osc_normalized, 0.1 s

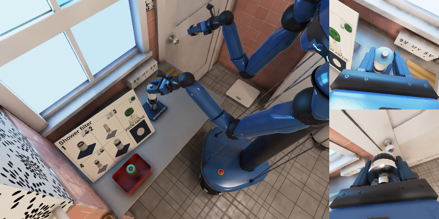R 496 -399 297, 70 -31 -65, -58 -77 -25, 59. L 646 14 226, 80 -10 -60, -13 -99 0, 45. Base. Camera 436 603 1034, 12 -50 -86, -97 -23 0

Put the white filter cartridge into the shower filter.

[0.000, 0.000, 0.000, 0.000, 0.000, 0.000, -0.01, 0.001, 0.002, -0.040, -0.001, 0.003, 0.009, 0.37, 0.000, 0.000, 0.000]
